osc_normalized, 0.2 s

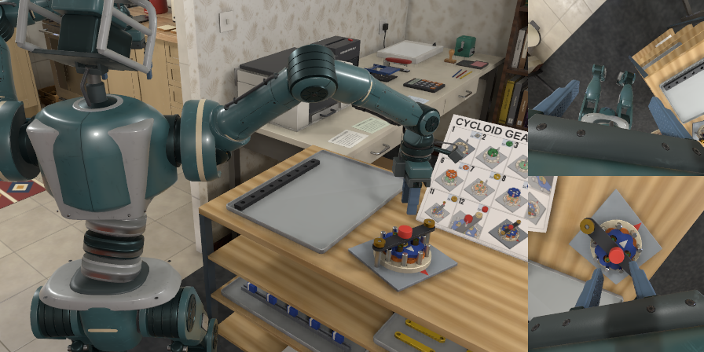R 37 -679 158, -1 0 -100, -100 -1 1, 42. L 351 28 372, 0 0 -100, 0 -100 0, 110. Base. Camera -986 -373 780, 88 2 -47, 2 -100 -1

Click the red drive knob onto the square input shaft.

[0.000, 0.002, 0.121, 0.000, 0.000, 0.000, 0.24, 0.000, 0.000, 0.000, 0.000, 0.000, 0.000, -1.00, 0.000, 0.000, 0.000]
